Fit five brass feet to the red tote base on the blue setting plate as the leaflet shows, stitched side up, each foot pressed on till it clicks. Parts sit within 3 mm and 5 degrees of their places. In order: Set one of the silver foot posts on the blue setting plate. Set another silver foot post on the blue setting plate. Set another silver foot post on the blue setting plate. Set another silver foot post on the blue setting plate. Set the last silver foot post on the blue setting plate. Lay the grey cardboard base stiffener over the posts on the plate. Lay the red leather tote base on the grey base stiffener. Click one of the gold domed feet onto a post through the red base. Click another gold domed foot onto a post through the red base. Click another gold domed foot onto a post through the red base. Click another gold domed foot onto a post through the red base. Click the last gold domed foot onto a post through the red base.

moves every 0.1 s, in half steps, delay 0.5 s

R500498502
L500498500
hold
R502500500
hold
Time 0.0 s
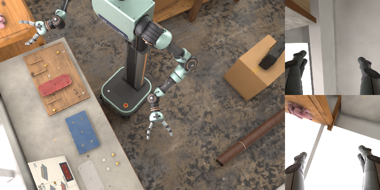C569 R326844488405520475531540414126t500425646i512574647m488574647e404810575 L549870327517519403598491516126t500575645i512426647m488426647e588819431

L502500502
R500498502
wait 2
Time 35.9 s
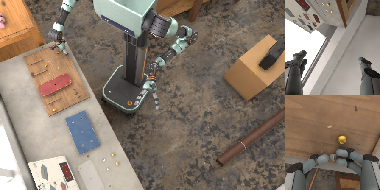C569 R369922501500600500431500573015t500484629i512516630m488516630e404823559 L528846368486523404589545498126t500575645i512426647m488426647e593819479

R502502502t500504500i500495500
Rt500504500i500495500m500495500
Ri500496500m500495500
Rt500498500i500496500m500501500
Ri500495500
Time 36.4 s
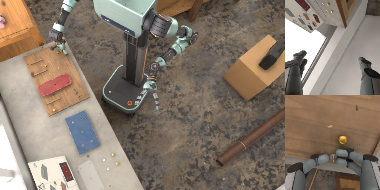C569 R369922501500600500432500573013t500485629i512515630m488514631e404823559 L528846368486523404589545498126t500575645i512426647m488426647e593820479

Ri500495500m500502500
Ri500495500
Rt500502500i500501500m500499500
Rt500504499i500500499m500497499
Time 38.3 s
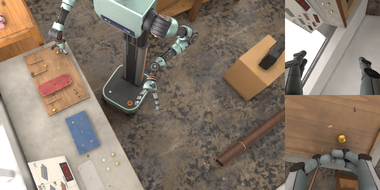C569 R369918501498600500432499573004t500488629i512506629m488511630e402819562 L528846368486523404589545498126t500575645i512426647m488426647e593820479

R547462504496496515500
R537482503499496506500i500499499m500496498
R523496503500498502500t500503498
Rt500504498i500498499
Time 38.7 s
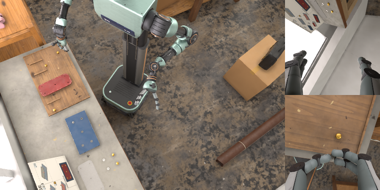C569 R372907502481598497431489571003t500488629i512506630m488511631e401810570 L528846368486523404589545498126t500575645i512426647m488426647e593820479

hold
hold
hold
hold
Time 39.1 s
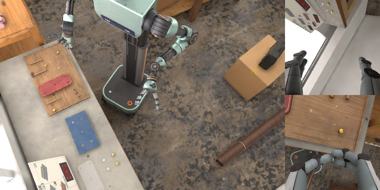C569 R380902502475597495430485570003t500488629i512506630m488511631e405807574 L528846368486523404589545498126t500575645i512426647m488426647e593820479

B504503504
Rt500503499 B512508510
B521514518
B528519525
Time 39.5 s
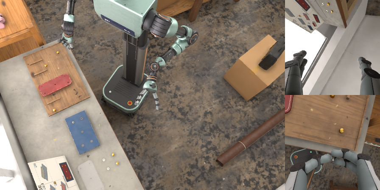C569 R380902502475597495430485570002t500488629i512505630m488511631e405807574 L528846368486523404589545498126t500575645i512426647m488426647e593820479

B536525532
R503498490 B543529537
B548533542
B552537547
B556540551
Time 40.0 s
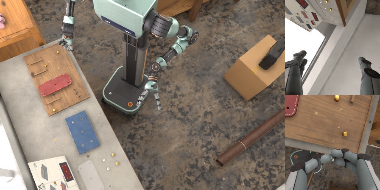C569 R380902489475597493427486566002t500489630i512505630m488511631e402808561 L535846363491522403589545502126t500575645i512426647m488426647e594820474

B559542553
B558541553
B559542554
B556540551
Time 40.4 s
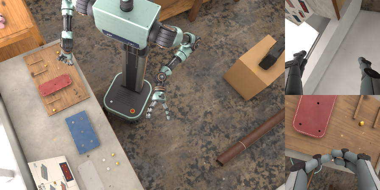C569 R384902452476597491419485557002t500489630i512505630m488511631e398808527 L552846344502523403588545512126t500575645i512426647m488426647e599819463

B555539549
B550535545
B545531541
B539528536
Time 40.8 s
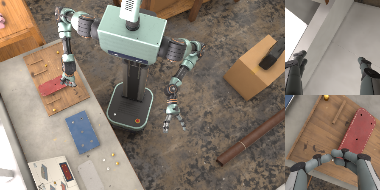C569 R395902411477597488412485546002t500488630i512505630m488511631e399808482 L576846326515523404586545524126t500575645i512426647m488426647e606819449

B533523530
B526517523
B517511515
B509506508
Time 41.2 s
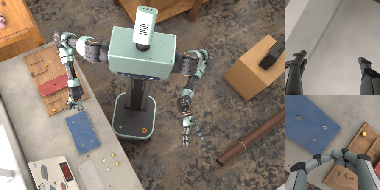C569 R411902371479597485407485534002t500488630i512505630m488511631e404808443 L602847312528523407582545536126t500575645i512426647m488426647e615819439

hold
hold
hold
hold
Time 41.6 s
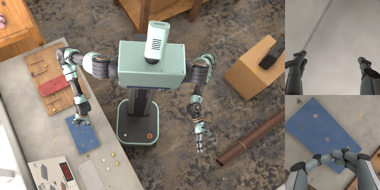C569 R423902349480597484405485526002t500488630i512505630m488511631e410807423 L618847305535523409579545542126t500575645i512426647m488426647e620819434

hold
R501506492504498497500
R497512490509498493500
R490522487512496486500
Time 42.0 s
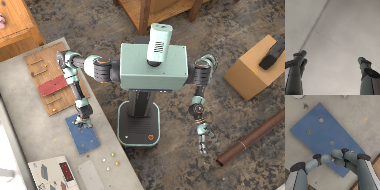C569 R424902348481597483404485525002t500488630i512505630m488511631e410808422 L619846306536523410578545543126t500575645i512426647m488426647e620819433

R488528484516494482500
R487530482518494481500
R489528481518494481500
R492522485512496486500
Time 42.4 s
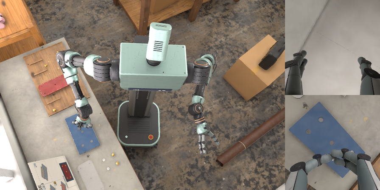C569 R423903346483597486404487524002t500488630i512505630m488511631e410809421 L619846305536523410578545543126t500575645i512426647m488426647e620820433

R494518489507498491500
R499510494
hold
hold
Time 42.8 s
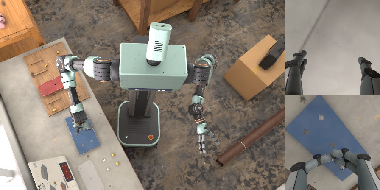C569 R421909344494600495402495520002t500488630i512505630m488511631e410814414 L619846306536523410578545543126t500575645i512426647m488426647e620819433

hold
hold
R500514500
R500528500
